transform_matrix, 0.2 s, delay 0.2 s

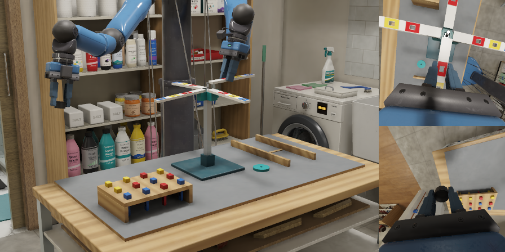R 632 -641 283, 21 -16 -97, -20 96 -20, 33. L 632 -71 329, 8 -30 -95, -97 -26 0, 23. Base. Camera 2213 -791 612, -91 33 -26, 35 94 0
right matrix: -0.957 -0.202 0.208 0.632 -0.237 0.959 -0.156 -0.641 -0.168 -0.199 -0.966 0.283; gripper: 0.033
left matrix: 0.246 -0.966 0.079 0.632 -0.920 -0.258 -0.295 -0.071 0.306 0.000 -0.952 0.329; gripper: 0.023
base: 0.000 0.000 0.000

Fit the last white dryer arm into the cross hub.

right matrix: -0.957 -0.202 0.208 0.632 -0.236 0.959 -0.156 -0.641 -0.168 -0.198 -0.966 0.283; gripper: 0.021
left matrix: 0.246 -0.966 0.079 0.632 -0.920 -0.259 -0.294 -0.071 0.304 0.000 -0.953 0.323; gripper: 0.012
